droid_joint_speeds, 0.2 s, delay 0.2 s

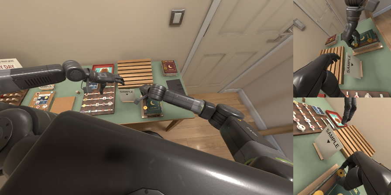R joints 50 10 -85 99 25 -66 45, 355 128 77, -1 0 -100, 69 72 0, 9, tips 15 30 124, 15 63 125, 7 45 63, -10 42 56, -22 42 51. L joints 96 94 -122 128 81 -34 -12, 308 314 164, 0 -1 -100, -72 69 -1, 96, tips 15 23 116, 22 -117 117, 4 -117 119, -13 -118 115, -28 -113 96. Torso joints 396. Base. Head 17 62. Camera 53 21 669, 45 14 -88, 29 -96 0

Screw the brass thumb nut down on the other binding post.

[-0.04, -0.06, 0.04, -0.02, -0.09, -0.17, 0.16, 0.92, -0.008, -0.054, 0.013, -0.005, 0.051, 0.010, 0.000, 0.000, 0.000, 0.004, -0.009, 0.000, 0.000, 0.000, 0.000, 0.00, -0.01, 0.00, 0.01, -0.03, -0.01, 0.03, 0.00, 0.000, 0.000, 0.000, 0.000, 0.000, 0.000, 0.000, 0.000, 0.000, 0.000, 0.000, 0.000, 0.000, 0.000, 0.000, 0.000, 0.000, 0.000, 0.00, 0.00, 0.00]
